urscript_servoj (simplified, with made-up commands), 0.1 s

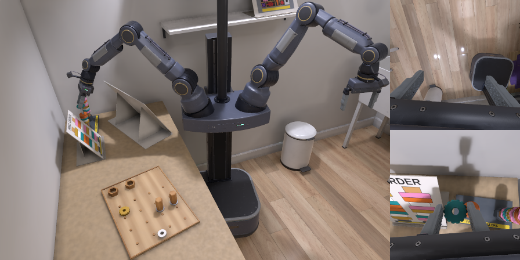R joints 114 25 8 79 34 38 118, -39 -782 1018, 18 -46 -87, -93 -37 0, 43. L joints 31 13 -2 83 -17 73 -29, 387 497 1120, 0 0 -100, 0 -100 0, 110. Torso joints 588. Base. Camera 1332 -228 1730, -82 4 -57, 8 100 -5
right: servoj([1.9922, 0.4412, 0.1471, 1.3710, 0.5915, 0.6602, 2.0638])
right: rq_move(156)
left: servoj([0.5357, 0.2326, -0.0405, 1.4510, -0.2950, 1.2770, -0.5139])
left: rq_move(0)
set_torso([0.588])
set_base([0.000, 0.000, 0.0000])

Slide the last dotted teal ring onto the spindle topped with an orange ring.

right: servoj([2.0055, 0.4897, 0.1103, 1.2859, 0.5921, 0.6931, 2.1032])
right: rq_move(177)
